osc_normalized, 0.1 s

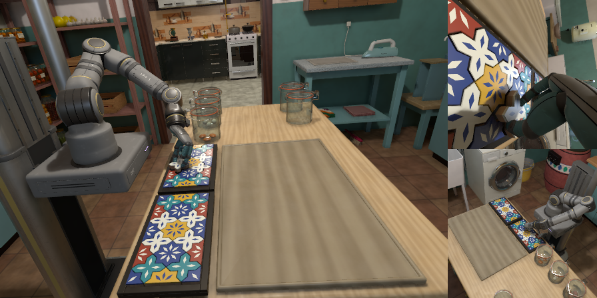R 312 3 825, -34 -35 -87, 70 -72 2, 16, tips 12 19 104, 13 58 105, 5 38 53. Base. Camera 491 -727 1223, -4 90 -44, 100 1 -8

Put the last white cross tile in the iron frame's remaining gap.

[-0.002, 0.004, -0.008, 0.000, 0.000, 0.000, 0.98, 0.000, 0.000, 0.000, 0.000, 0.000, 0.000, 0.000, 0.000, 0.000, 0.000, 0.000, 0.000]
